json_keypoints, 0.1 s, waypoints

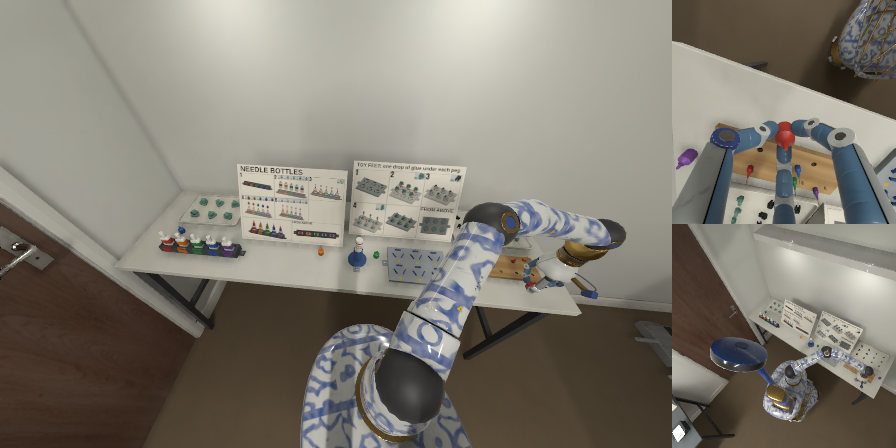R 235 -554 849, 1 1 -100, 47 88 1, 17, tips 0 -16 146, 15 9 146, -14 8 146. Base. Camera 18 135 1507, 67 -14 -73, -20 -98 0
{"arm": {"points": [233.8, -555.8, 968.6, 225.9, -570.7, 848.4, 243.4, -538.2, 848.9], "thumb": [0.0, -15.5, 145.9], "index": [15.1, 8.6, 146.0], "middle": [-14.2, 8.4, 146.0]}, "base": [0.0, 0.0, 0.000]}

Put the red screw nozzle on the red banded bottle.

{"arm": {"points": [233.7, -555.6, 971.5, 229.2, -563.9, 851.4, 239.6, -544.0, 851.7], "thumb": [0.0, -10.0, 143.3], "index": [7.8, 4.4, 142.0], "middle": [-7.3, 4.4, 142.4]}, "base": [-0.4, -0.4, 0.000]}
